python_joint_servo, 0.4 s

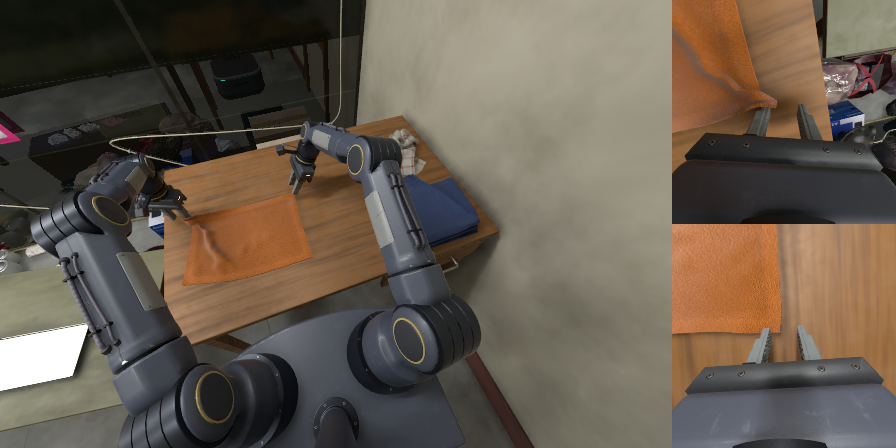R joints -4 75 0 41 7 65 -93, 662 -50 815, -3 43 -90, 100 6 -1, 37. L joints 11 66 -6 44 -15 66 152, 648 346 810, -1 0 -100, 34 94 0, 38. Torso joints 505. Base. Head -17 57. Camera 41 -20 1505, 51 -16 -84, -30 -96 0
right.servo_j([-0.063, 1.317, -0.002, 0.713, 0.114, 1.138, -1.616])
right.gripper.move(0.037)
left.servo_j([0.200, 1.156, -0.108, 0.762, -0.264, 1.155, 2.653])
left.gripper.move(0.038)
torso.move(0.505)
base.move(0.000, 0.000, 0.000)
head.move(-0.300, 1.001)

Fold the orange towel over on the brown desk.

right.servo_j([-0.120, 1.227, -0.066, 0.822, 0.127, 1.115, -1.588])
right.gripper.move(0.046)
left.servo_j([0.193, 1.071, -0.090, 0.864, -0.284, 1.140, 2.546])
left.gripper.move(0.046)
